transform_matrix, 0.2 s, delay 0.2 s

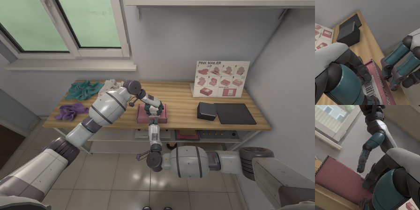R 553 34 806, 78 0 -63, 63 -1 78, 22, tips 22 37 153, 30 79 155, 6 79 155. L 626 36 853, 0 -1 -100, -6 100 -1, 39, tips 26 -28 154, 30 -87 155, 6 -87 155. Base. Head 1 50. Camera 144 1 1513, 64 1 -77, 2 -100 0
right matrix: 0.008 0.628 0.778 0.553 1.000 -0.011 -0.001 0.034 0.008 0.778 -0.628 0.806; gripper: 0.022; thumb: 0.022 0.037 0.153; index: 0.030 0.079 0.155; middle: 0.006 0.079 0.155
left matrix: -0.998 -0.058 -0.005 0.626 -0.058 0.998 -0.009 0.036 0.005 -0.008 -1.000 0.853; gripper: 0.039; thumb: 0.026 -0.028 0.154; index: 0.030 -0.087 0.155; middle: 0.006 -0.087 0.155
base: 0.000 0.000 0.000
head: 0.019 0.872

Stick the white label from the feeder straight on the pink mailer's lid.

right matrix: 0.006 0.635 0.772 0.524 1.000 -0.009 0.000 0.013 0.007 0.772 -0.635 0.839; gripper: 0.053; thumb: 0.022 0.020 0.153; index: 0.030 0.096 0.155; middle: 0.006 0.096 0.155
left matrix: -0.993 -0.116 -0.006 0.628 -0.116 0.993 0.007 0.098 0.005 0.008 -1.000 0.903; gripper: 0.070; thumb: 0.022 -0.012 0.154; index: 0.030 -0.104 0.155; middle: 0.006 -0.104 0.155
